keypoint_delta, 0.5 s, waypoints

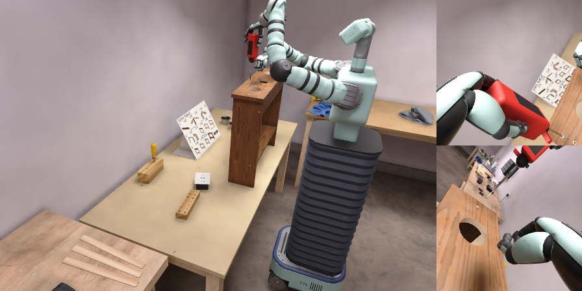R 238 440 1689, -21 96 -18, -73 -28 -62, 0, tips 29 54 86, 17 35 54, 5 34 53. L 177 256 1507, -7 99 9, 72 11 -68, 36, tips 12 -14 105, 17 -63 105, 3 -63 105. Base. Camera 1787, 2 47 88, 100 -4 0

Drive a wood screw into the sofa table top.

R500500499t500501500i500500500m500500500 L500525497491499511512502491t502471492i500512498m500511497 B500500500
